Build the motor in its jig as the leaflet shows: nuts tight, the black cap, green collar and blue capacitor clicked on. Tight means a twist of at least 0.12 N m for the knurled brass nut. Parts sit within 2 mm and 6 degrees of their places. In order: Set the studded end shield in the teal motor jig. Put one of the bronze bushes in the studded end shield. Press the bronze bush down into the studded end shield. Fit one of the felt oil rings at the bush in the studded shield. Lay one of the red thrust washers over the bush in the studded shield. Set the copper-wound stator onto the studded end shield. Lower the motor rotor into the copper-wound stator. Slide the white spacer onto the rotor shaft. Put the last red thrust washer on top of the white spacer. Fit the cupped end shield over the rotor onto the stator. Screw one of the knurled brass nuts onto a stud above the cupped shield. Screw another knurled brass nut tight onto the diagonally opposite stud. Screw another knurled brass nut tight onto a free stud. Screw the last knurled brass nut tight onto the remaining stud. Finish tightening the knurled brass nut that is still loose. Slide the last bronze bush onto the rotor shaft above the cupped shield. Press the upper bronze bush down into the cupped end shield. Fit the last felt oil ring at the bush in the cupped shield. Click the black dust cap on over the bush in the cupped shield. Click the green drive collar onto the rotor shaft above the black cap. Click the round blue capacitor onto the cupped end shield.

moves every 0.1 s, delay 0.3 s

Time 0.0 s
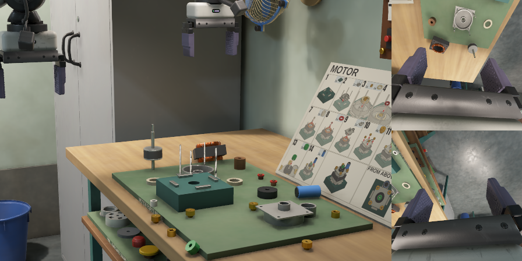C512 R423548529500600500409500459094e342507521 L506536595500600500409500459094e505495677

hold
R494498498 L494504502500497500500
R485495495 L486509506500492500500
R473491491 L474517510500486500500
R463488487 L465523514500480500500
R457486484 L462525515500478500500
R453485484 L463524514500479500500
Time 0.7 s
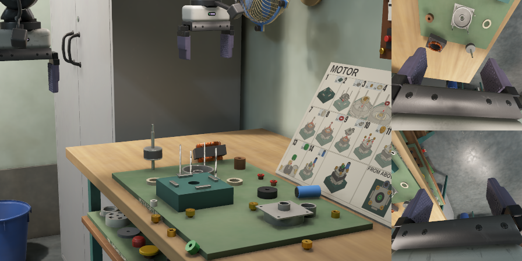C512 R417546527500600500409500459094e336506520 L501540598500600500414500449094e502498679

R452484483 L468521512500482500500
R452484483e452484494 L474517510500485500500
R452484483 L483511507500490500500
R452483483 L493504503
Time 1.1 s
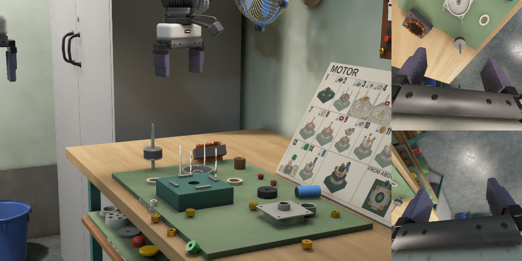C512 R398540520500600500409500459094e317503516 L486550604500600500433500425094e492508685

R452484483
R452484482
R452484483
R453484483
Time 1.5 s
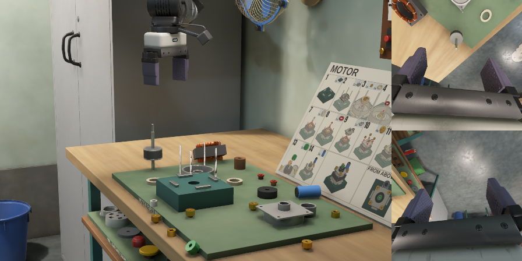C512 R377532513500600500409500459094e296495516 L481552605500600500440500420094e488510687

R456485485
R461486486
R467489488
R474491490
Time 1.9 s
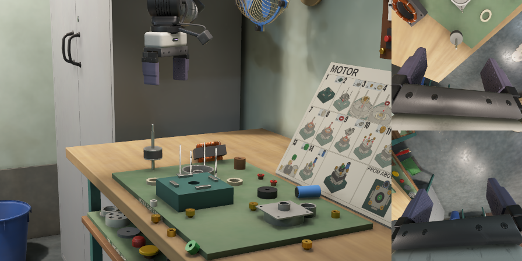C512 R360527507500600500409500459094e281489519 L481552605500600500440500420094e488510687

R484495494
R493498498
hold
hold
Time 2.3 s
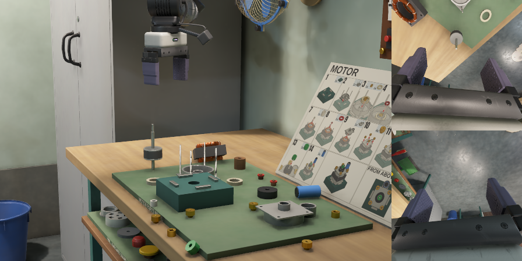C512 R347522502500600500409500459094e269481523 L481552605500600500440500420094e488510687

hold
B502500502
B507500509
B514500518
B522500527
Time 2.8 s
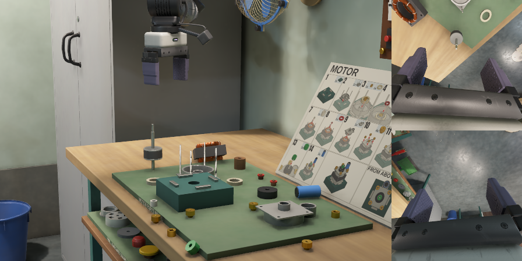C512 R346522502500600500409500459094e267480524 L481552605500600500440500420094e488510687

R501499499 B529499536
B536498544
B543497552
B549495558
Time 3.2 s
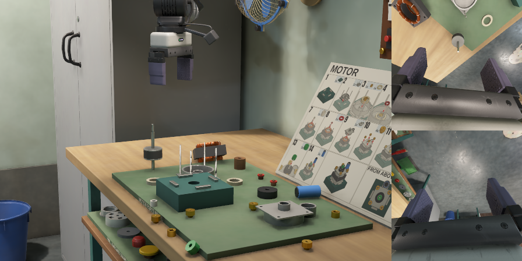C512 R356522495500600500412500453094e274480515 L485553606500600500445500416094e487510687

B555492565
B560489570
B564485574
B565480577
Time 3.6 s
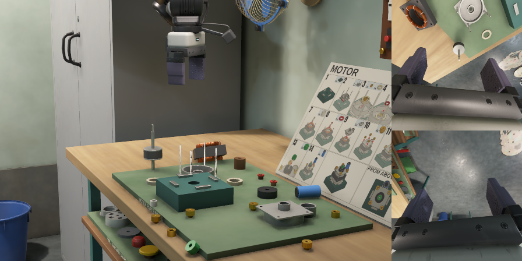C512 R389522474500600500421500438094e307480476 L495552607500600500461500408094e482510687

B566476579
B567472581
B565467581
B562464580
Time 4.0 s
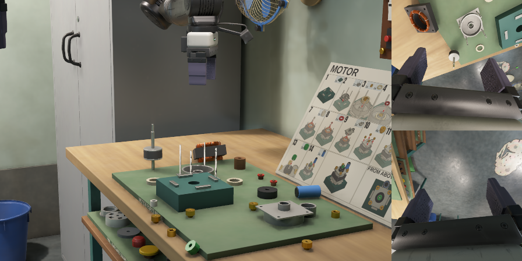C512 R424522454500600500435500424094e338480446 L503552606500600500480500402094e476510683

B558462578
B553460575
B548460571
B542461566
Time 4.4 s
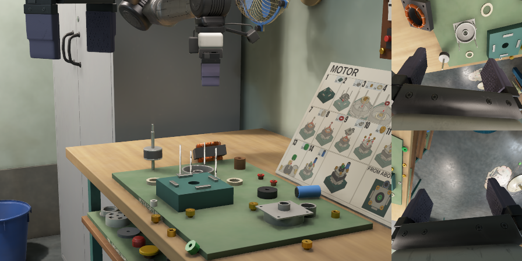C512 R466522437500600500455500411094e385480409 L506553603500600500503500400094e463510672

B535463560
B529466554
B523471546
B518476538
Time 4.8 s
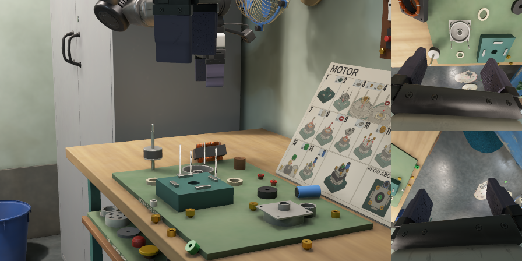C512 R499522429500600500474500403094e428480384 L505552599500600500524500403094e448510658

B513481529
B509486520
B505492511
hold
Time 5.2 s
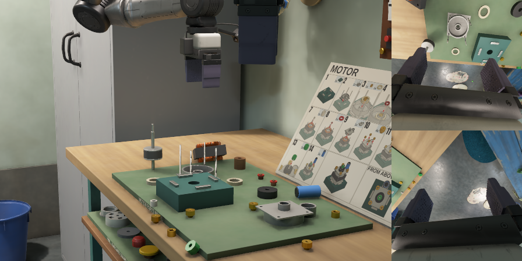C512 R519522426500600500488500401094e459480371 L501552596500600500537500407094e435510644

hold
hold
hold
hold
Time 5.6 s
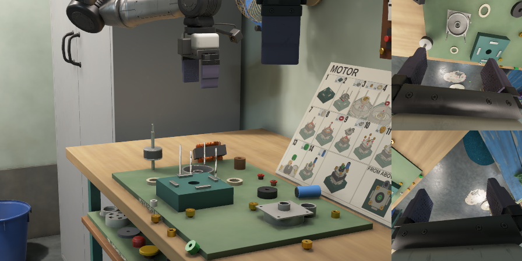C512 R521522426500600500490500401094e463480369 L500552595500600500539500408094e433510642

hold
L499504500
L499511500
L498525500
L499537500500499500500
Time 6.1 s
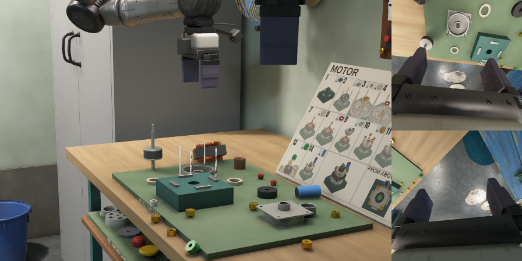C512 R521522426500600500490500401094e462480369 L500553595500600500539500408094e433510642

L499542500
L500541500
L500536500
L500531500
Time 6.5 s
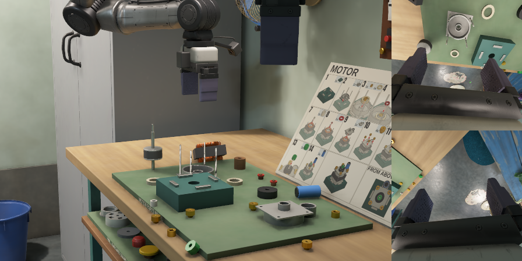C512 R521522426500600500490500401094e462480369 L500565595500600500540500408094e431514638

L500523500
L500517500
L500509500500499500500
L500503500
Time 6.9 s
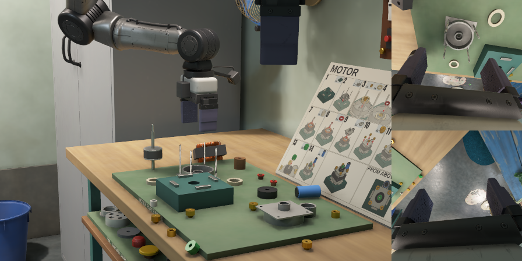C512 R521522426500600500490500401094e462480369 L500579595500600500540500408094e430518634

hold
hold
L499509497
L499519494
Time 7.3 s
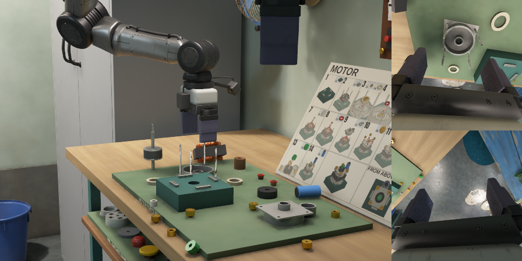C512 R521522426500600500490500401094e462480369 L500583595500600500540500409094e429519633

L499529494
L500534498
L501533500
L500528500
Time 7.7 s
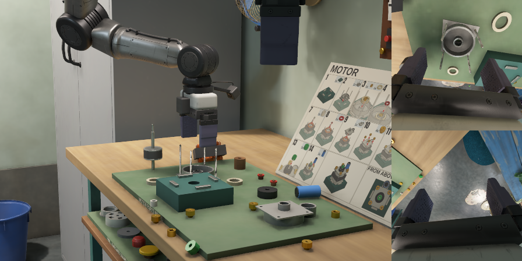C512 R521522426500600500490500401094e462480369 L499586594500600500540500409094e429521631

L500521500
L500514500
L500507500
hold
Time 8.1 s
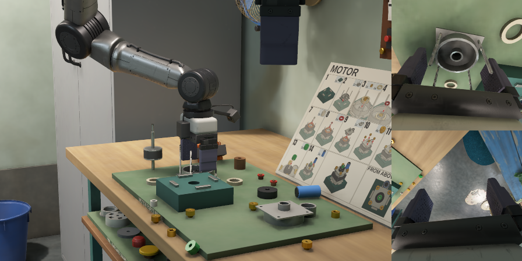C512 R521522426500600500490500401094e462480369 L499600593500600500540500409094e430526626

hold
hold
L500500500500500500474
hold
hold
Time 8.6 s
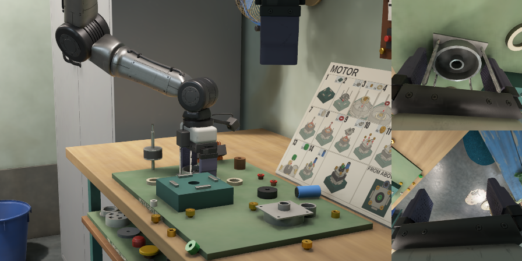C512 R521522426500600500490500401094e462480369 L499604593500600500540500409094e430527624

hold
hold
hold
hold
hold
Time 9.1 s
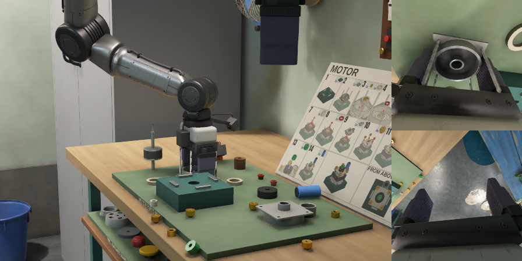C512 R521522426500600500490500401094e462480369 L499604593500600500540500409075e430527624

L500496500500500500492
L500488499
L500479496
L500471490
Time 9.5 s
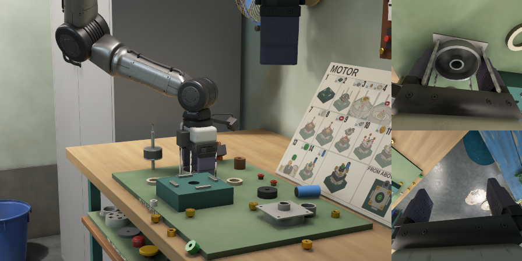C512 R521522426500600500490500401094e462480369 L499603593500600500540500409074e430527625

L499470479
L498475465
L498485455
L498493450499499500500
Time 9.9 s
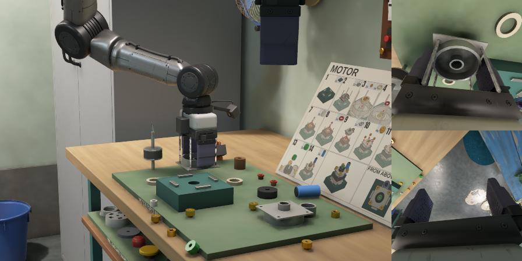C512 R521522426500600500490500401094e462480369 L499594590500600500540500408074e430525626

L497498451
L497500454
L498500460
L499501467
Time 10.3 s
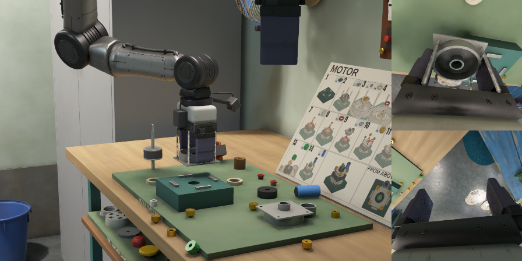C512 R521522426500600500490500401094e462480369 L498589569500600500541500409074e431533616

L499504477
L499508487
L499508494
hold
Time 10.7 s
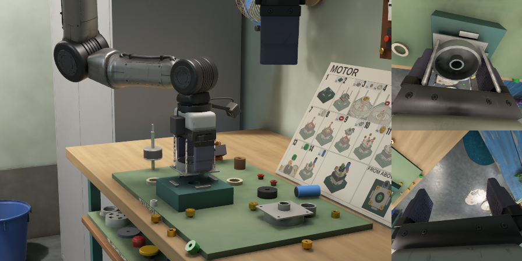C512 R521522426500600500490500401094e462480369 L497589556500600500541500409074e433537607

L500501500
hold
hold
L500501500501499503500
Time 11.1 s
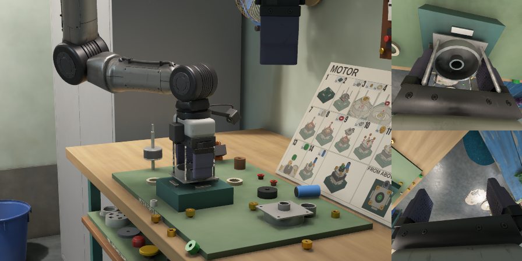C512 R521522426500600500490500401094e462480369 L497592553500600500541500409074e433539604

L500502500502499506500
L501502500502500505500
L501502500
L500502500
L501501499
